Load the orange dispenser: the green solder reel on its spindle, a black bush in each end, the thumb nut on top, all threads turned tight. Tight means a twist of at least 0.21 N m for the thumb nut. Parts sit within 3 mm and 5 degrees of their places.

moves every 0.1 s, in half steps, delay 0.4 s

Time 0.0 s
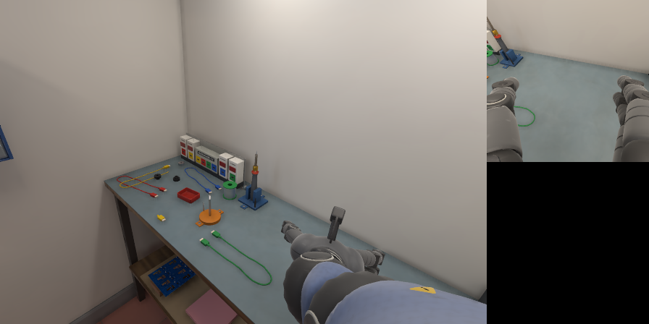C526 R547594347538550578588506453153t500408677i515590678m485590678e518476197

R497496500
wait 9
R497494500
R497488500e502496499
R497480500e502488499
R498472497e504478499
R498464497e504470499
R497456500e503464500
R497450500e500460500
R497444500e496452498
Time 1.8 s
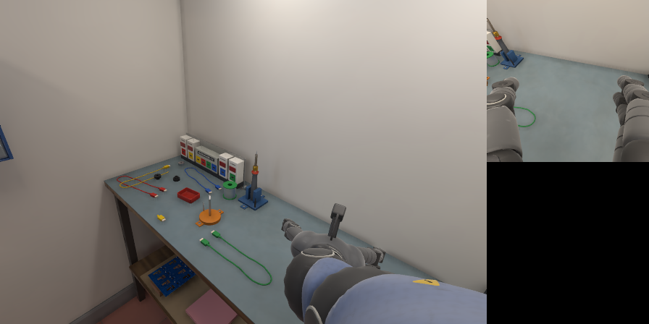C526 R547591347538550578588506453153t500408677i515590678m485590678e518472197

R497442500e496452498
R497450500e499458498
R497454500e502462499
R499456498e502462499
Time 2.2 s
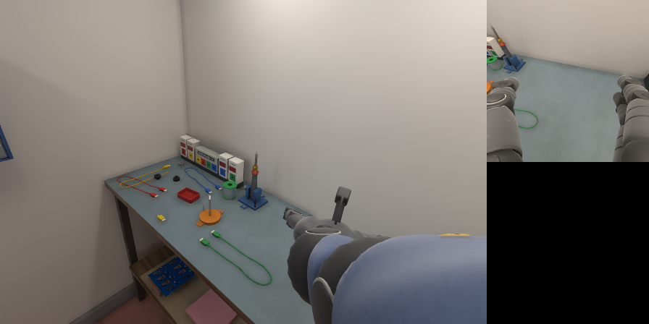C526 R547582347538550578588506453153t500408677i515590678m485590678e518463197

R499458498e503464500
R496456498e502462499
R496456498e503464500
R497454500e502462499
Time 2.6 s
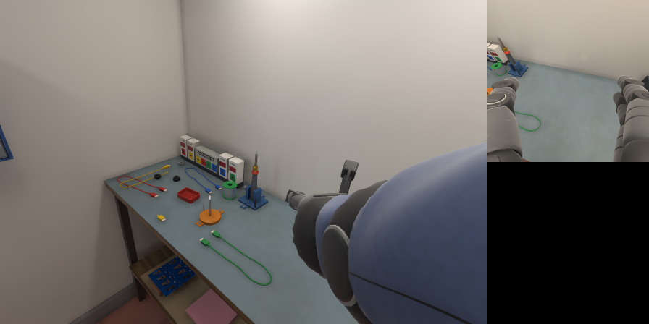C526 R547571347538550578588506453153t500408677i515590678m485590678e517453196

R497456500e502464499
R497456500e502464499
R496458498e503464500
R496454498e502462499
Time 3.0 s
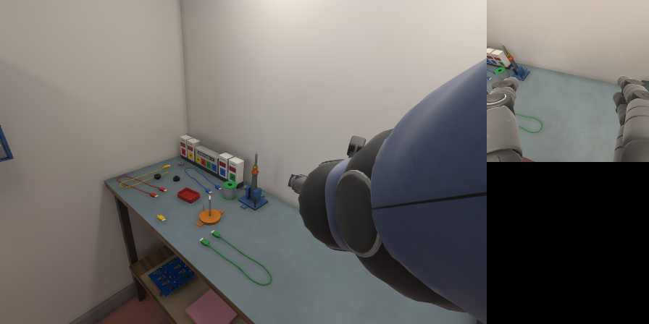C526 R547563347538550578588506453153t500408677i515590678m485590678e517444196

R497454500e502462499
R497456500e503464500
R497456500e503464500
R497454500e502460499
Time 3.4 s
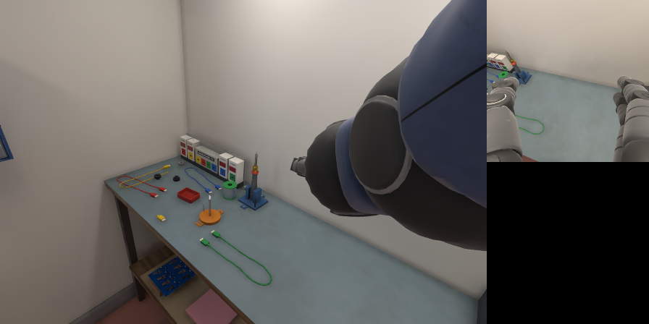C526 R547554347538550578588506453153t500408677i515590678m485590678e517435196

R496456498e502462499
R496456498e502464499
R497456500e502464499
R497456500e502464499
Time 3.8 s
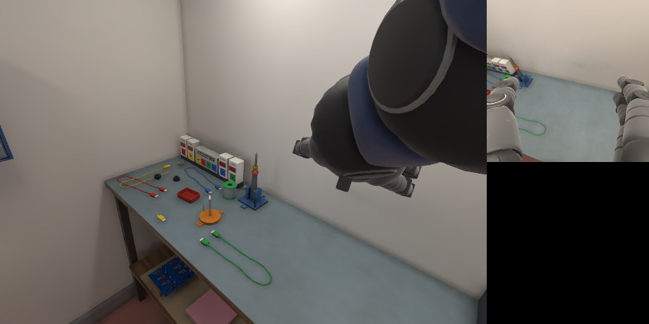C526 R547545347538550578588506453153t500408677i515590678m485590678e517426197

R496456498e502464499
R496456498e502462499
R497458500e503464500
R497458500e502466499
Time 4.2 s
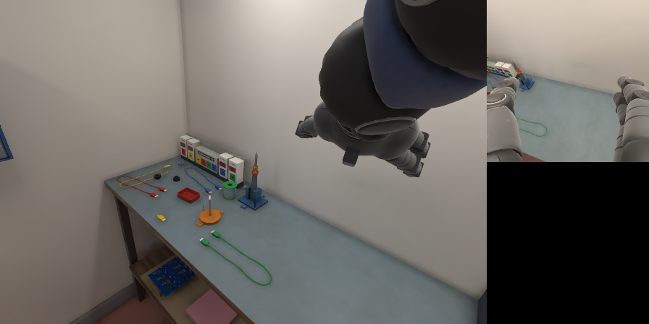C526 R547536347538550578588506453153t500408677i515590678m485590678e517418197

R497458500e502466499
R496458498e502466499
R496464498e507468499
R496472498e510476500
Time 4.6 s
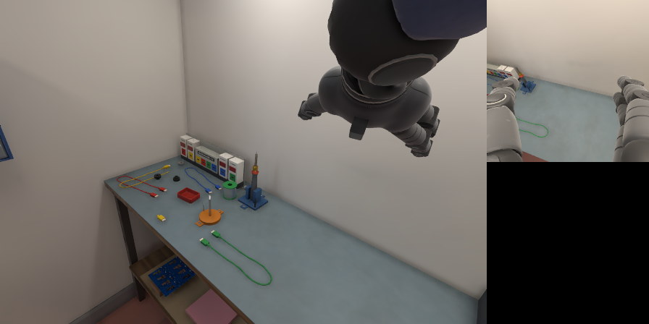C526 R547528347538550578588506453153t500408677i515590678m485590678e518409197

R497480500e507486499
Re502496499
hold
hold
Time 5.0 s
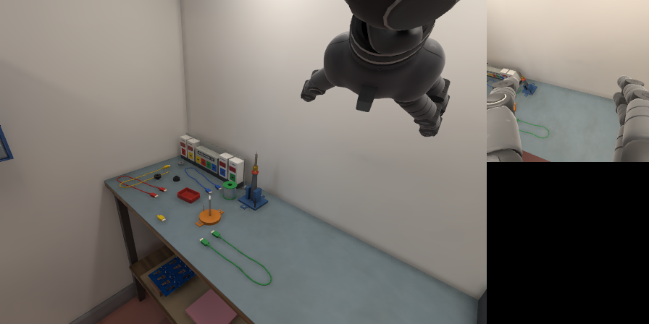C526 R547520347538550578588506453153t500408677i515590678m485590678e518402197

hold
hold
hold
B503502508
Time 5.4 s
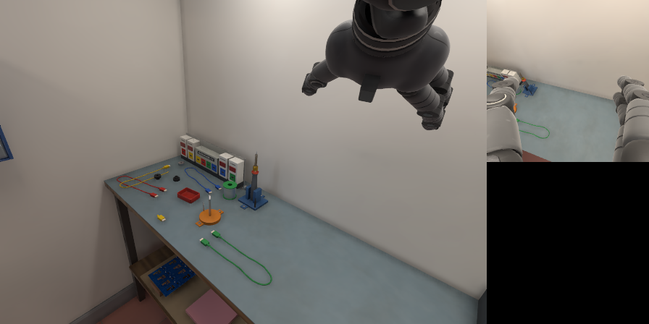C526 R547519347538550578588506453153t500408677i515590678m485590678e519401197

B509507523
B515512540
B519516553
B521519560
B521518559
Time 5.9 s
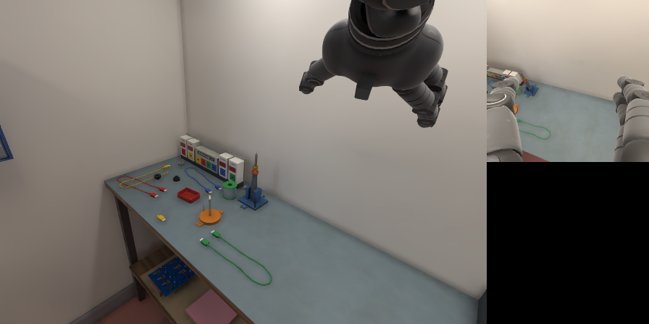C526 R544518353535550579590507456153t500408677i515590678m485590678e520401204

B519515551
B513511536
B506505517
hold
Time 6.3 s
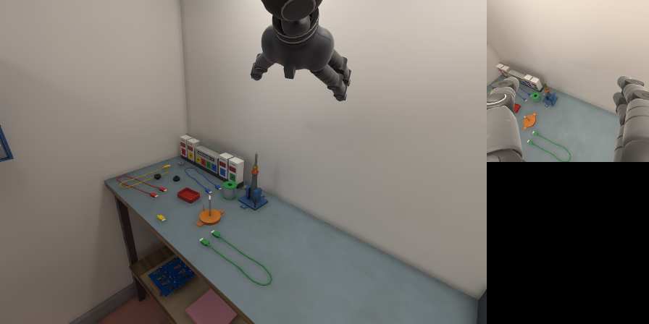C526 R522519397522550584596506472153t500408677i515590678m485590678e523401243

hold
hold
hold
hold
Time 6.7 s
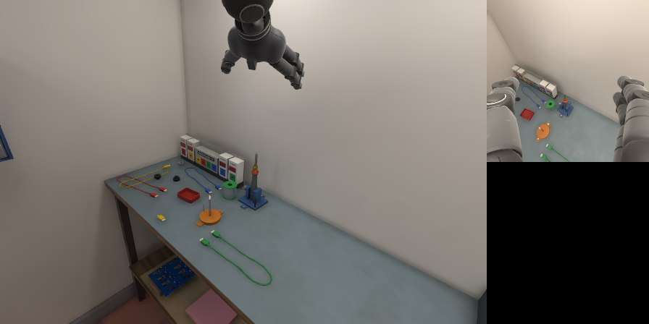C526 R511518410516550585597506478153t500408677i515590678m485590678e522400257

hold
R498496497
hold
hold
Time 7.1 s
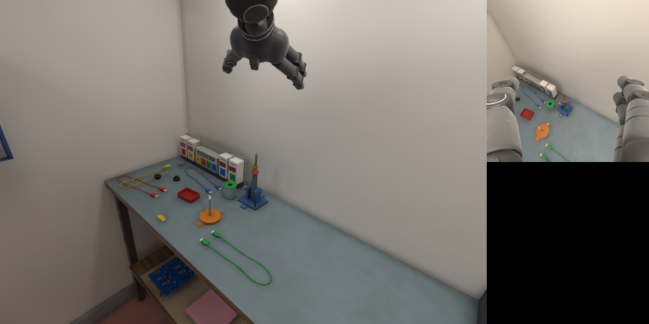C526 R512519411516550585597506478153t500408677i515590678m485590678e523401258

R485512509497502502500t500503500i500497500m500497500
R470532526491502505500t500512500i500488500m500488500
R455554543485504507500
R448564553482504509500t500510499i500489499m500489499
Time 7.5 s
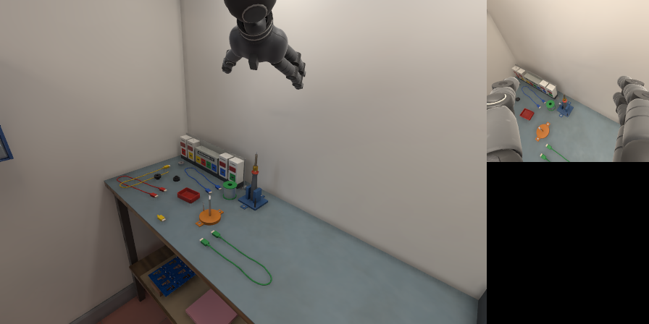C526 R512519410516550585597506478153t500408677i515590678m485590678e523401258

R443568554481504512500t500508499i500490499m500490499
R445564550481506512500t500507500i500489500m500489500
R451554541483506508500t500506500i500488500m500488500
R467534526t500506500i500487500m500487500
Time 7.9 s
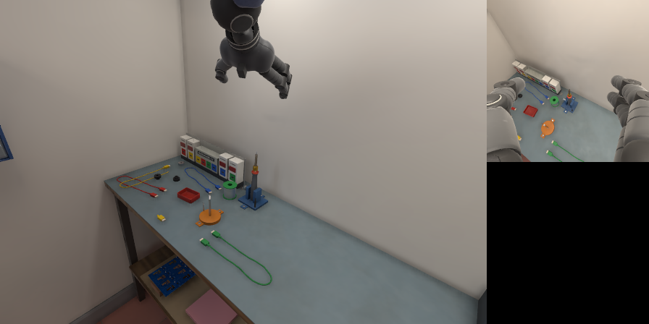C526 R504529418515558580596509475135t500420677i515578678m485578678e531410271

R477518513494502502500t500507500i500488500m500488500e515542526
R482510509t500508500i500488500m500488500
R483512511497500502500t500508500i500488500m500488500
R484514512495500504500t500509500i500488497m500488497
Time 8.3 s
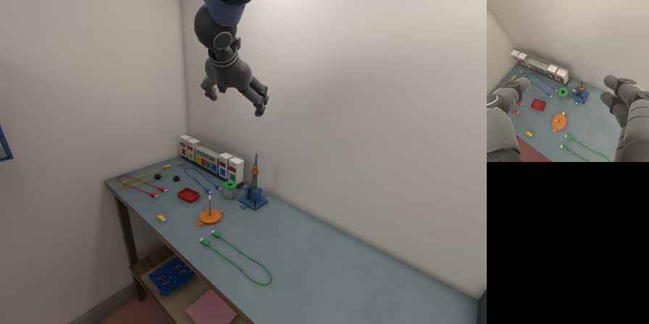C526 R495542427514568572595512470112t500429677i515563678m485563678e540429285

R483514513494502502500t500509500i500488491m500488491
R483516513t500510500i500487485m500487485
R483514513498502501500t500510500i500488485m500488485
R480514513497500502500t500510497i500490491m500490491
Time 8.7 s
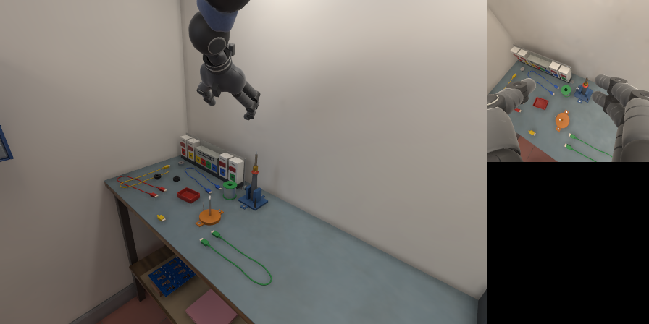C526 R492545430513570570594513470088t500438677i515549677m485549677e542437289

R485512509496502501500t500512490i500497496m500497496
R495510504497504500500t500512485i500497499m500497499e509628488
R498508501498504501500t500512485
R489506506498502501500t500510492i500499500m500499500
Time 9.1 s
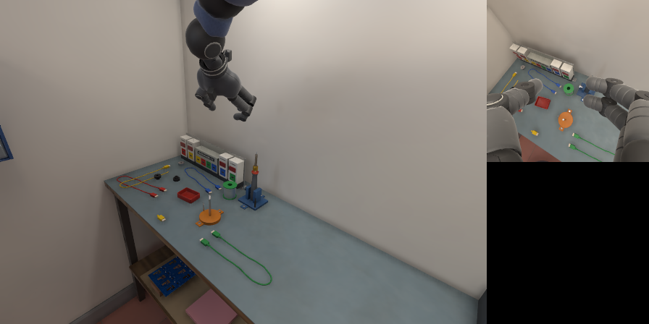C526 R489549433513572568594513468060t500450676i515533661m485533661e545454292

R479506512t500504502i500496499m500496499
R472504516497500500500t500495505i500499500m500499500e490396559
R477500516t500499498
R489508509498500501500t500502495
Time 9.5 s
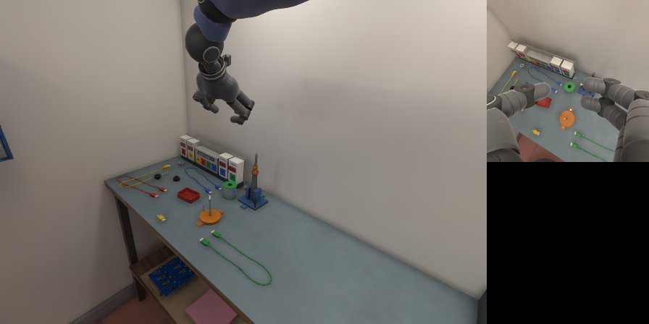C526 R489552433513573567593514466042t500466660i515530660m485530660e546465292

R495508504
R494506502498500501500
R490504503t500502500
R486506505498500501500
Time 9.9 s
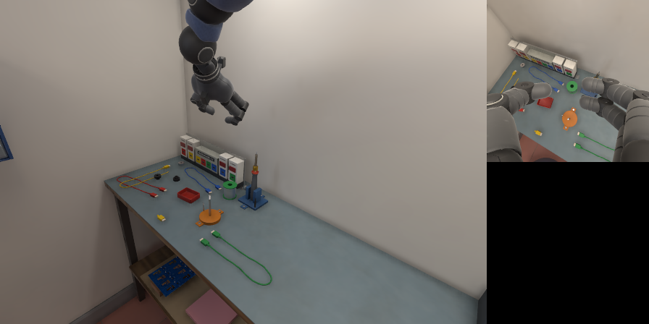C526 R485554436514574566593513466041t500466660i515529660m485529660e543446304

R488506507498502501500e498490520
R489506506
R491506505
R491508502498500501500
